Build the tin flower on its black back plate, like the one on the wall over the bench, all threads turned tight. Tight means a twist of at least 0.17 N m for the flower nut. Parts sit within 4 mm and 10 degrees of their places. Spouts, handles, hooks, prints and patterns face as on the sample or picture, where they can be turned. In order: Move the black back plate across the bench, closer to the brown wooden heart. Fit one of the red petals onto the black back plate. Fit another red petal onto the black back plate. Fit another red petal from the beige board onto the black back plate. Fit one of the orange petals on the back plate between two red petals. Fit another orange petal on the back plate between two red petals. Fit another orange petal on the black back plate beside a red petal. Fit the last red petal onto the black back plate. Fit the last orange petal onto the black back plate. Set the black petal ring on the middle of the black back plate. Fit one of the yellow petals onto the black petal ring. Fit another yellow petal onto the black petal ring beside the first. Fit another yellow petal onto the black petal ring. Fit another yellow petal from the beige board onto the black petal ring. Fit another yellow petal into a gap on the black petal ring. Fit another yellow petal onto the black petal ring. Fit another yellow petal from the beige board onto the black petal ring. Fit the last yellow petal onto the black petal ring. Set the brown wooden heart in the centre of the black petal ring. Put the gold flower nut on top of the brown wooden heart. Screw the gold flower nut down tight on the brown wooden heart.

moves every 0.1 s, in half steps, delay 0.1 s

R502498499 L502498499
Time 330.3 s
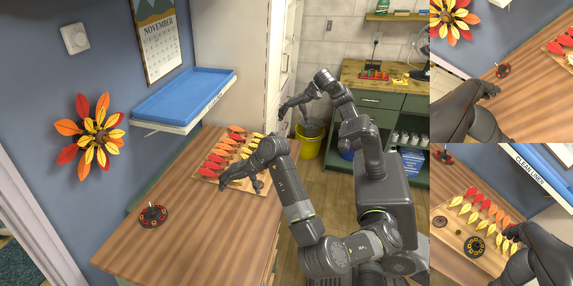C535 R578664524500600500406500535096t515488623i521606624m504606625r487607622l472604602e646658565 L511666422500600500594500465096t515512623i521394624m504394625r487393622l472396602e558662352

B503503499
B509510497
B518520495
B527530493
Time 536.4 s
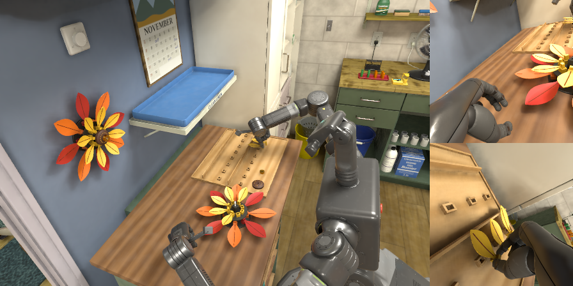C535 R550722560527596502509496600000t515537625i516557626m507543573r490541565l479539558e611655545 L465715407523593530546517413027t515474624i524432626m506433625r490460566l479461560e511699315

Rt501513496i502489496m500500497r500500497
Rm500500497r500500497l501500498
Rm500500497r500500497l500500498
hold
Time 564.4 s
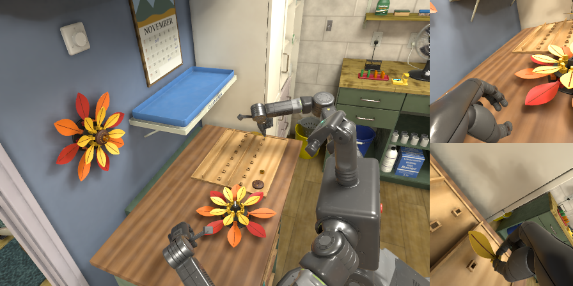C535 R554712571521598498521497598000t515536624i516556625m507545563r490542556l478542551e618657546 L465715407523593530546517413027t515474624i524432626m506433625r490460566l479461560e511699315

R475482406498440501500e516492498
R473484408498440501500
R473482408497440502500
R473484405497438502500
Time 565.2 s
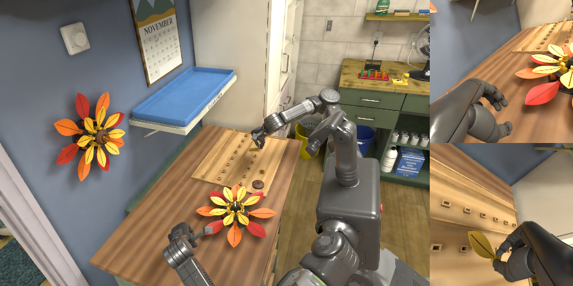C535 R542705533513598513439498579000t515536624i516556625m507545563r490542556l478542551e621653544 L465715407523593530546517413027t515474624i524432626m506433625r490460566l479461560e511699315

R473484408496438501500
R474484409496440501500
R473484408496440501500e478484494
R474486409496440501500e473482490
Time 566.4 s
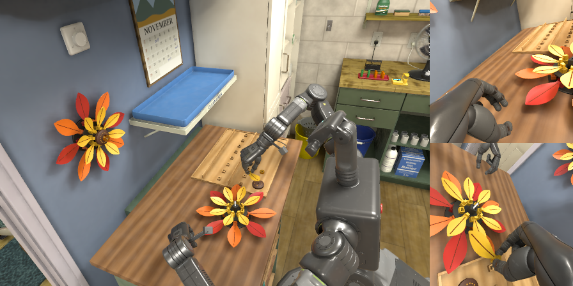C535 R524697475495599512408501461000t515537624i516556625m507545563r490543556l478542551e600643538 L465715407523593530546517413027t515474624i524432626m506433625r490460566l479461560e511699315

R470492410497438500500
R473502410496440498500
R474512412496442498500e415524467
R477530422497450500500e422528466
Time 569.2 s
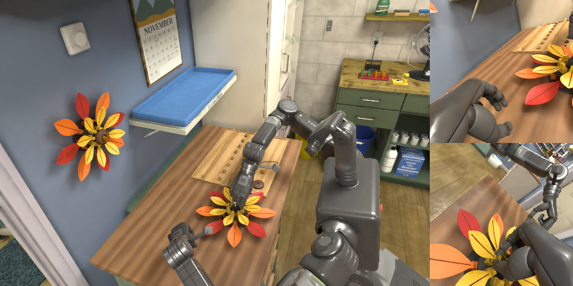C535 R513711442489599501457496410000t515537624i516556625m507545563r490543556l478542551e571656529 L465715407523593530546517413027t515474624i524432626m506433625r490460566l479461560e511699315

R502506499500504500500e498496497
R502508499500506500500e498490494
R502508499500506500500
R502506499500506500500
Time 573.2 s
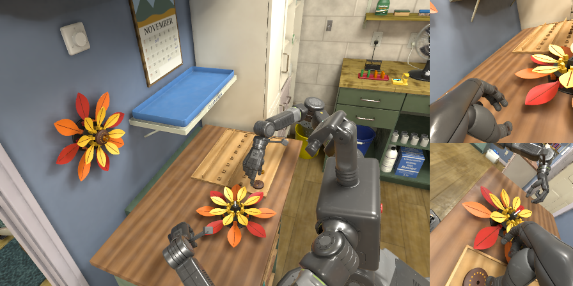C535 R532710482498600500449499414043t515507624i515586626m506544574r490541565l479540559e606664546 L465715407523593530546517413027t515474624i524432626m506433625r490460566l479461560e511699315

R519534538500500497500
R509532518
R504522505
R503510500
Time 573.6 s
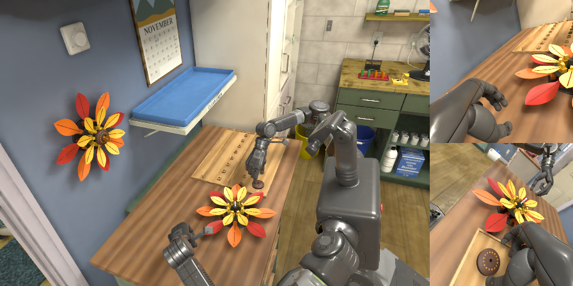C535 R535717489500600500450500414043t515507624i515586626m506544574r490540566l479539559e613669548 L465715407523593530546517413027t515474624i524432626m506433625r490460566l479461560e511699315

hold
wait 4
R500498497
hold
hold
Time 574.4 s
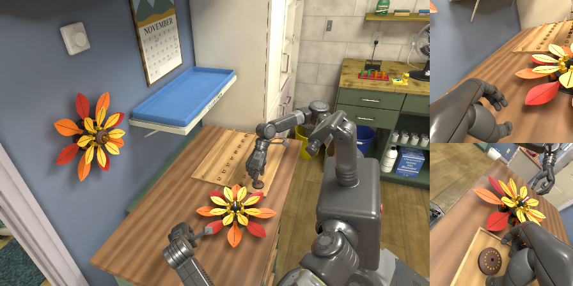C535 R535718489500600500450500414043t515507624i515586626m506544574r490540566l479539559e613669548 L465715407523593530546517413027t515474624i524432626m506433625r490460566l479461560e511699315

hold
R503508500
R503518500
R503526500
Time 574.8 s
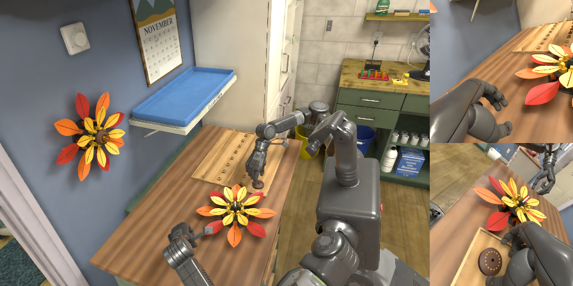C535 R535720489500600500450500414043t515507624i515586626m506544574r490540566l479539559e613670548 L465715407523593530546517413027t515474624i524432626m506433625r490460566l479461560e511699315

R501528502
R502524499
R502514499
R502506499
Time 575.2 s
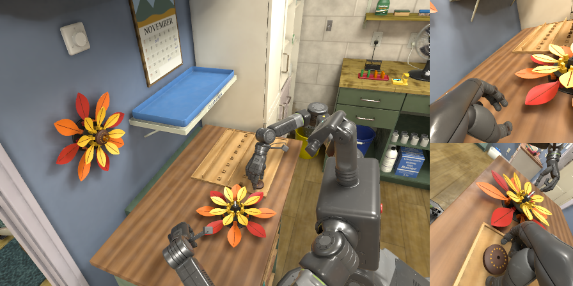C535 R535725489500600500449500414043t515507624i515586626m506544574r490540566l479539559e613672548 L465715407523593530546517413027t515474624i524432626m506433625r490460566l479461560e511699315

R503502500
hold
hold
Rt500503500i500498500
Rt500505500i500496500
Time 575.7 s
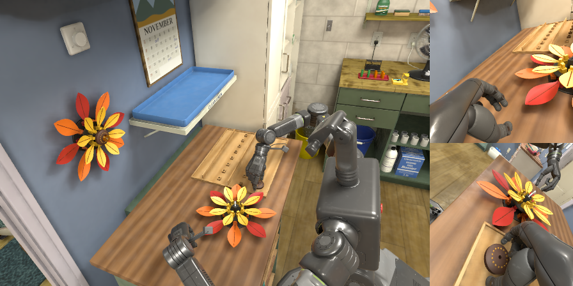C535 R535726489500600500450500414043t515507624i515587626m506544574r490540566l479539559e613672548 L465715407523593530546517413027t515474624i524432626m506433625r490460566l479461560e511699315

Rt500505500
Rt499505500i500496500
Ri500496500
Rt500503500i500496500
R500500500t500503500i500495500
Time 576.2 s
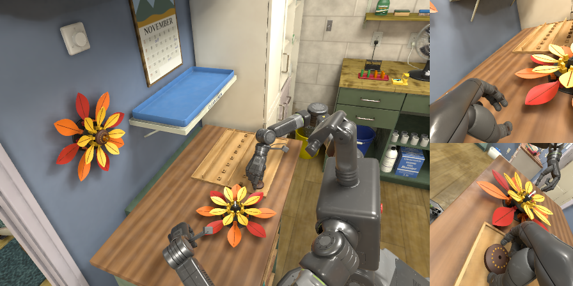C535 R535726489500600500450500414035t515513624i515583625m506544574r490540566l479539559e613672548 L465715407523593530546517413027t515474624i524432626m506433625r490460566l479461560e511699315

Rt500503500
Rt500504500i500495500
Rt500499500i500495500
Rt501503500i501496500
Rt501510499i502490499m500500498r500500498l500500498
Rt501517498i502484498m500500497r500500497
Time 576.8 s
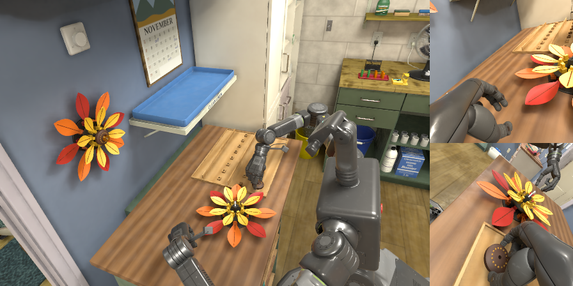C535 R535725489500600500450500414032t515515624i515580626m506544574r490540566l479539559e613672548 L465715407523593530546517413027t515474624i524432626m506433625r490460566l479461560e511699315

Rt501517497i502483497m500500497l501500497
R503500500t501518497i502482497m500500497r500500497
Ri501482497m500500497r500500497l501501497
Rm500500497
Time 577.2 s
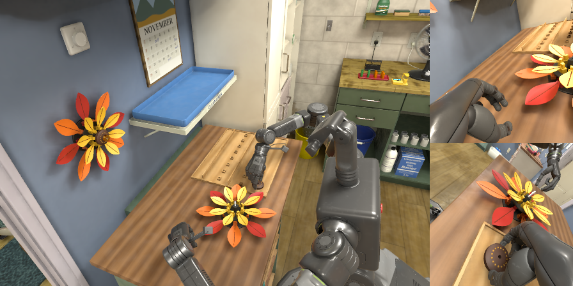C535 R535726489500600500450500414029t515517624i516579625m506544570r491540562l479539556e613672548 L465715407523593530546517413027t515474624i524432626m506433625r490460566l479461560e511699315

Rm500500497r500500497l500500498
Rm500500497l500500498
Rm500500497r499501497l500500498
R503490500e499488498
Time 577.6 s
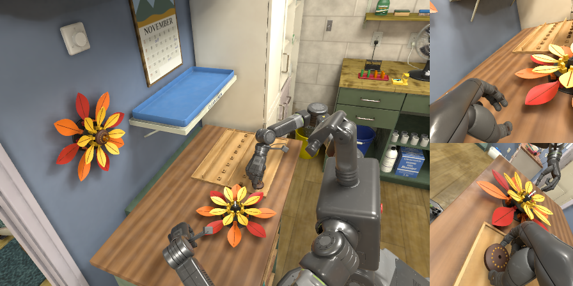C535 R535726489500600500450500414029t515517624i515579625m506544566r491540559l479540553e613672548 L465715407523593530546517413027t515474624i524432626m506433625r490460566l479461560e511699315

R502472499m500501497l500501499
R494448489
R485430474500502500500r500501499l500501499
R471422454500506500500
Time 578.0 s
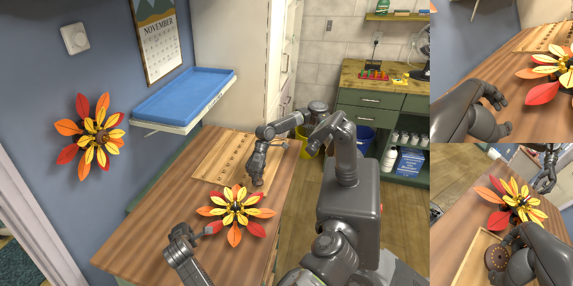C535 R534718487500600500449500414030t515517624i514579625m506545563r490541557l479541552e612669548 L465715407523593530546517413027t515474624i524432626m506433625r490460566l479461560e511699315

R457426432500508500500
R446436415500508500500r500502499l500501500e410448470
R442446406500508500500e406442461
R440456407500508500500e404446449
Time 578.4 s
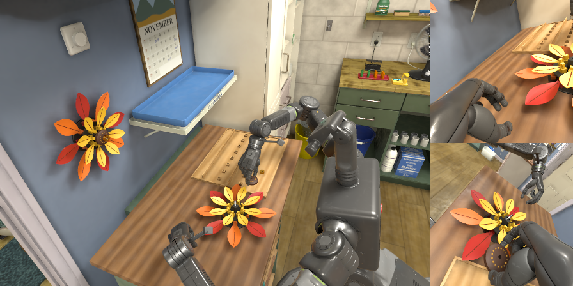C535 R525704473500600500445500416030t515517624i514579625m506545563r490543556l478542551e598660544 L465715407523593530546517413027t515474624i524432626m506433625r490460566l479461560e511699315

R439462403501508502500e408450444
R441474404500508503500e410460437
R445488414498508501500e420470437
R458506434
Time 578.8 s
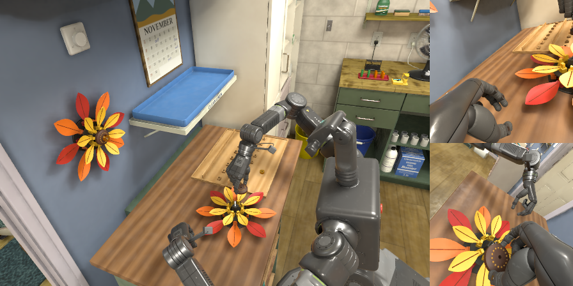C535 R512698453500600501440501420030t515517624i514579625m506545563r490543556l478542551e579650532 L465715407523593530546517413027t515474624i524432626m506433625r490460566l479461560e511699315

R476524461
R491526484
hold
R503502500
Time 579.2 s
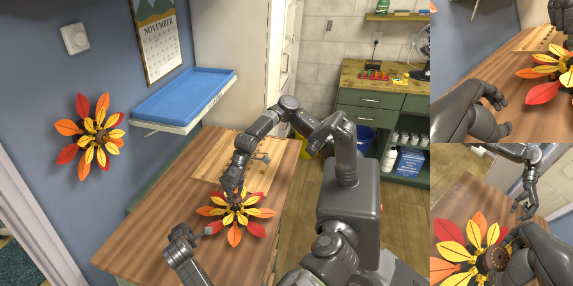C535 R506702445500600500439501421030t515517624i514579625m506545563r490543556l478542551e570649525 L465715407523593530546517413027t515474624i524432626m506433625r490460566l479461560e511699315

hold
hold
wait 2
R504498502
R504498505
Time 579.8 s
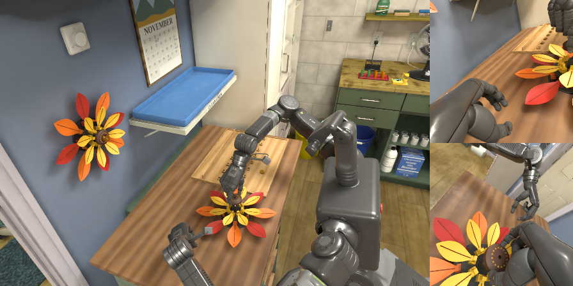C535 R506702445500600500439500421030t515517624i514579625m506545563r490543556l478542551e570649525 L465715407523593530546517413027t515474624i524432626m506433625r490460566l479461560e511699315

R502498503
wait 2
R503498500
R504500502
R504504502
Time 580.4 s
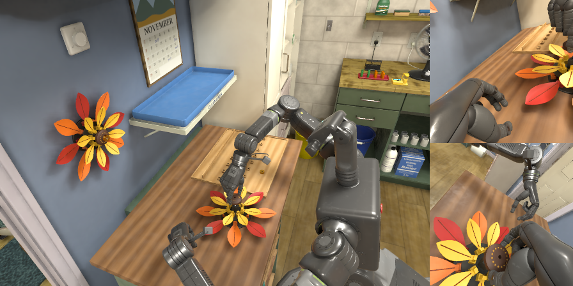C535 R507702445500600500439500421030t515517624i514579625m506545563r490543556l478542551e570649525 L465715407523593530546517413027t515474624i524432626m506433625r490460566l479461560e511699315

R503504500502500499500
R503504500
R501506502
R503508500
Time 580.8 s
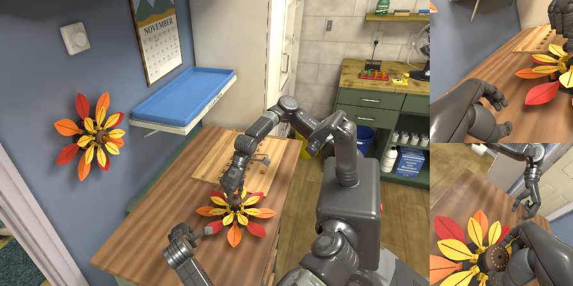C535 R507704445501600501439501421030t515517624i514579625m506545563r490543556l478542551e569650525 L465715407523593530546517413027t515474624i524432626m506433625r490460566l479461560e511699315

R503508500t500518496
R503508500
R501508502
R503508500
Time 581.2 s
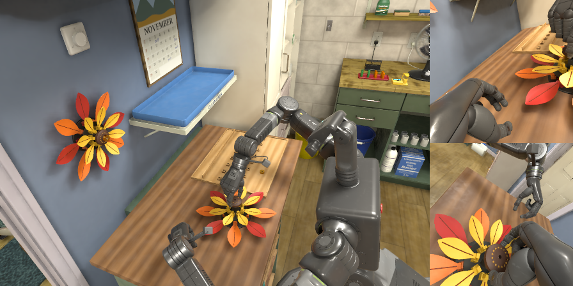C535 R507706445501600501439501421030t514517624i514579625m506545563r490543556l478542551e569651525 L465715407523593530546517413027t515474624i524432626m506433625r490460566l479461560e511699315

R503510500
R503510500
R503508500
R503508500e499498498
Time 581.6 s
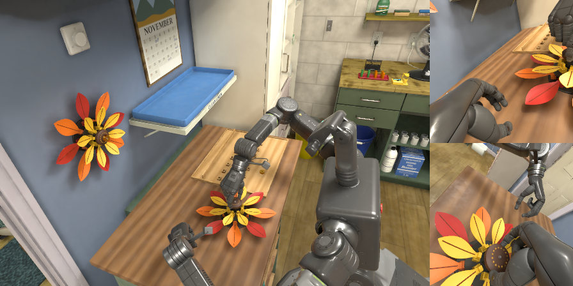C535 R507708445501600501439501421030t514517624i514579625m506545563r490543556l478542551e569652526 L465715407523593530546517413027t515474624i524432626m506433625r490460566l479461560e511699315

R503508500
R502506503
R502504503
R503502500
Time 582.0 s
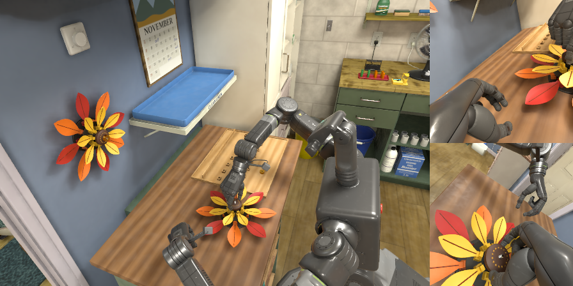C535 R507710446501600501439501421030t514517624i514579625m506545563r490543556l478542551e568652525 L465715407523593530546517413027t515474624i524432626m506433625r490460566l479461560e511699315

R503500500
hold
hold
Rt501513498i502486498
Rt500505500i500495500
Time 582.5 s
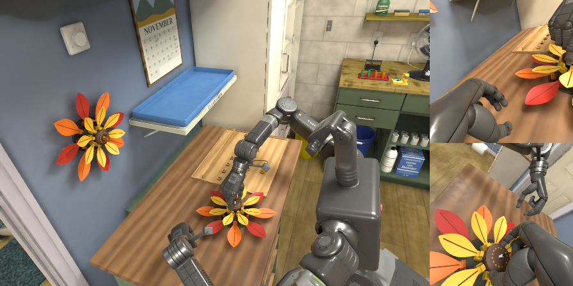C535 R507711446501600501439501421030t514517624i514579625m506545563r490543556l478542551e568652526 L465715407523593530546517413027t515474624i524432626m506433625r490460566l479461560e511699315

Rt500499500i500501500
Rt500499500i500501500
Rt500499500i500502500
Rt500498500i500502500
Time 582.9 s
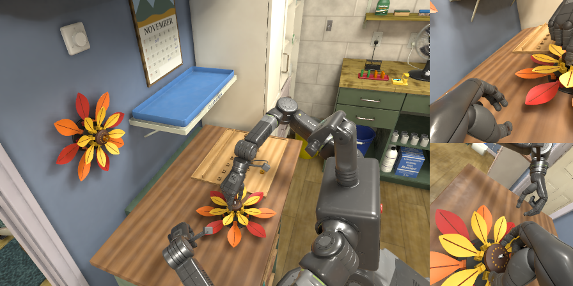C535 R507711446501600501439501421033t514514624i515581625m506545563r490543556l478542551e568652526 L465715407523593530546517413027t515474624i524432626m506433625r490460566l479461560e511699315

Rt500494500i500505500m500500502r500499501l500499501
Ri500504500m500499506r500499502l500500503
Rt501496500i501502500r500498506l500499504
Rt501499500m500500506r500499504l501498506
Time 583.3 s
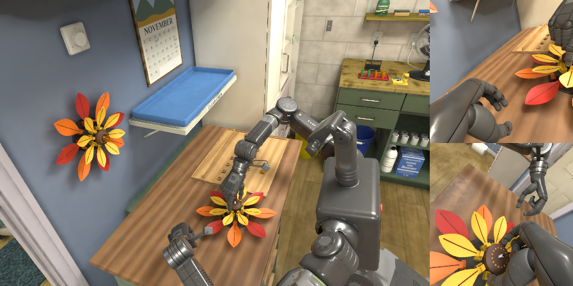C535 R507711446501600501439501421040t514509624i514585625m506544567r490542558l478542553e568652526 L465715407523593530546517413027t515474624i524432626m506433625r490460566l479461560e511699315

Rm500500506r500499507l501498503
Rr500499505l500500502
Rr500499503l500500502
R503496500m500500501r500500501
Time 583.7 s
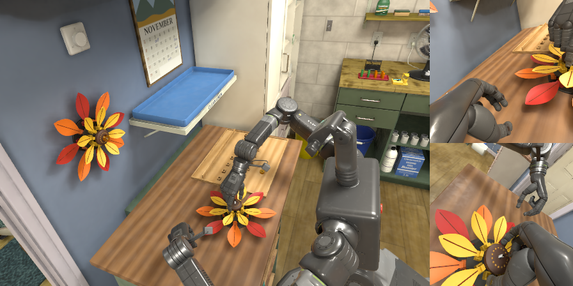C535 R507711446501600501439501421040t515509624i515585625m506544573r490540565l478540558e568652526 L465715407523593530546517413027t515474624i524432626m506433625r490460566l479461560e511699315

R503494500
R503478500
R504462505t500503500i500497500l501499501
R514452522501498502500t500509500i500492500
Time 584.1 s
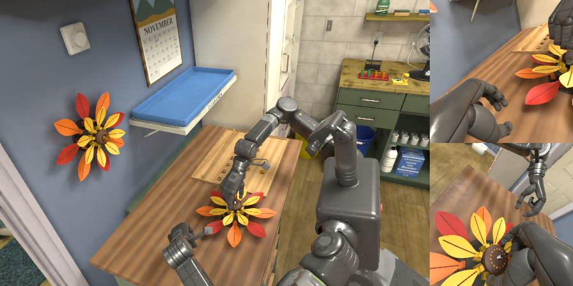C535 R507708446501600501439501421040t515509624i515585625m506544574r490540566l478540559e569651525 L465715407523593530546517413027t515474624i524432626m506433625r490460566l479461560e511699315

R528456547t500512500i500488500
R545476579498496501500t500511500i500489500e567512550
R560500603497494500500t500501500i500497500l500500499e590530567
R565518614499494498500t501507499i501492499m500500498r500500498l500501498e599542565
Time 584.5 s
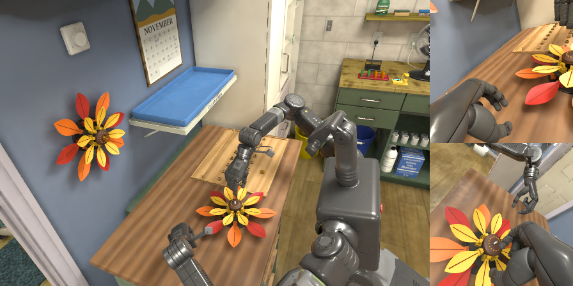C535 R513701457500600501441500419022t515521624i516573626m506544574r490540566l479539560e578651532 L465715407523592530546517413027t515474624i524432626m506433625r490460566l479461560e511699315

R568524617500492500500t500501500i499498500m500500501r500500501l500501500e602550556
R565524614500492500500t500502500i500496500m500500501r500500501e605550546
R567526615500492500500t500508499i500491498m500500498r500500499l500500499e606548535
R565528614502492499500t500501500i500501500m500500501r499500500l500499500e601546524
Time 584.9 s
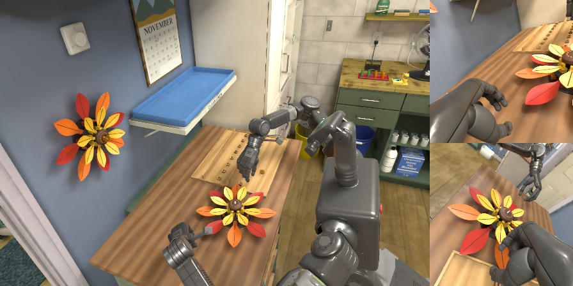C535 R527707481499600500445499416018t515523624i516569625m506543574r490540566l479540559e600661544 L465715407523593530546517413027t515474624i524432626m506433625r490460566l479461560e511699315

R564530612502492499500m500500501e596540515
R555532599500494500500r500500501e580536507
R545532584500496500500e566524501
R533530558t500499500e542516499
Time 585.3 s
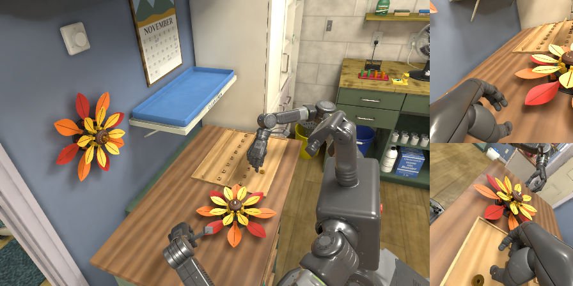C535 R539713503499600500449499414017t515524624i516570625m506543574r490540566l479539559e621669548 L465715407523593530546517413027t515474624i524432626m506433625r490460566l479461560e511699315

R520524533e522510499
R510520513
R502506503
hold
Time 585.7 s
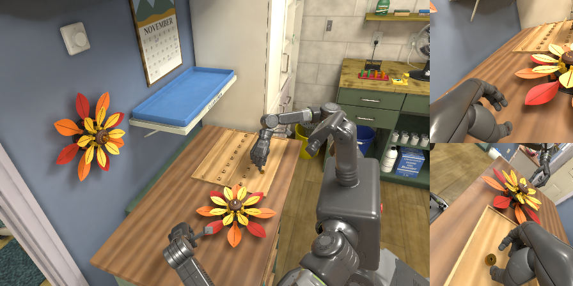C535 R542718510499600500450499413018t515524624i515570625m506543574r490540566l479539559e627672548 L465715408523593530546517413027t515474624i524432626m506433625r490460566l479461560e511699315

R502496499
hold
hold
hold
R500498497
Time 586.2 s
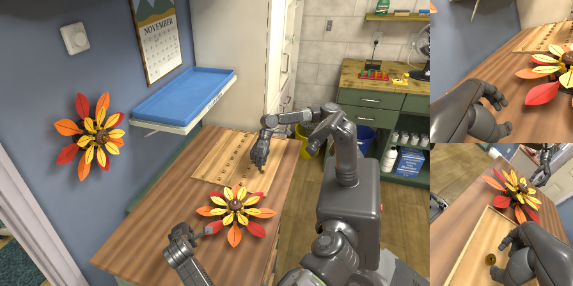C535 R542718510499600500450500413018t515524624i515570625m506543574r490540566l479539559e627672548 L465715407523593530546517413027t515474624i524432626m506433625r490460566l479461560e511699315

hold
hold
hold
R502508499
R503518498499500498500
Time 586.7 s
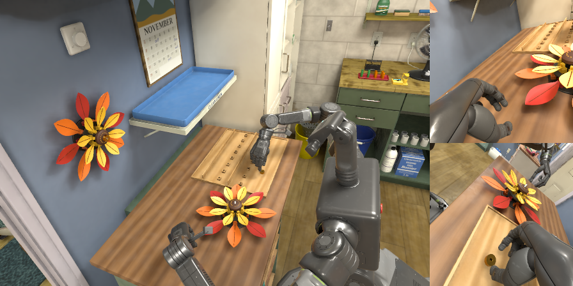C535 R542718509499600500450500414018t515524624i515570625m506543574r490540566l479539559e627672548 L465715407523593530546517413027t515474624i524432626m506433625r490460566l479461560e511699315

R503526498
R503526498
R503522498
R503516500
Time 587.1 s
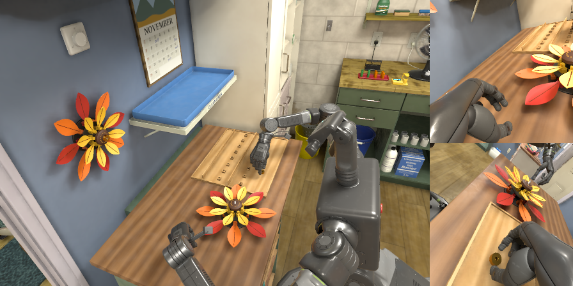C535 R542724509500600499450500414018t515524624i515570625m506543574r490540566l479539559e627674548 L465715407523593530546517413027t515474624i524432626m506433625r490460566l479461560e511699315

hold
hold
R502498499
Rt500504500i500495500
hold
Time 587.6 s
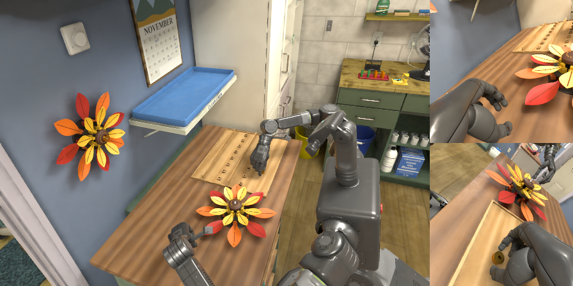C535 R543725509500600500450500413018t515524624i515570625m506543574r490540566l479539559e627674548 L465715407523593530546517413027t515474624i524432626m506433625r490460566l479461560e511699315

Rt500504500i500495500
Rt500503500i500495500
Rt500503500i500495500
Rt500501500i500494500
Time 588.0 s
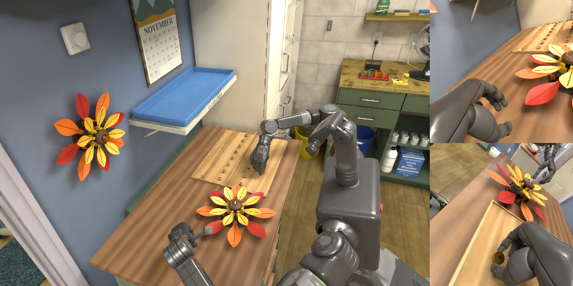C535 R543725509500600499450500414011t515528624i516564626m506543574r490540566l479539559e627674548 L465715407523593530546517413027t515474624i524432626m506433625r490460566l479461560e511699315

Rt500503500i500496499
Rt501509498i501492497m500500497r500500498l500501498
Rt501515496i502488495r500500497l501500497
Ri502488496m500500497r500500497l501501497
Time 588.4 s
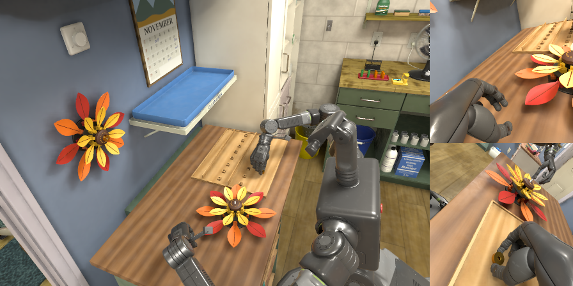C535 R543725509500600500450500414009t515528624i515562625m506544573r490540565l478539558e627674548 L465715407523593530546517413027t515474624i524432626m506433625r490460566l479461560e511699315

Rt501515496i502487496m500500497r500500497l501501497
Rt502515496m500500497r500500497
Rm500500497r500500497l500500498
hold
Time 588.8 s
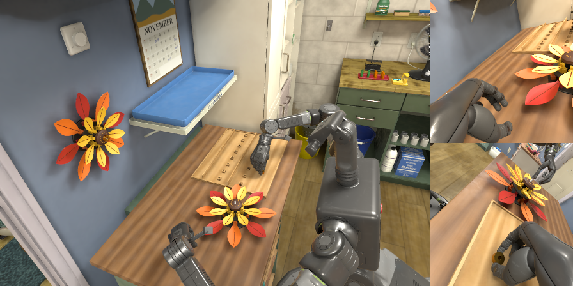C535 R543725509500600500450500414008t514530624i516562625m506544569r490540561l479540555e627674548 L465715407523593530546517413027t515474624i524432626m506433625r490460566l479461560e511699315

Ri502486496m500500497r500501497l500500498
R502496499
R502480499m500500497l500501498
R498464494500496500500m500500497r500501498
R489448476500486500500
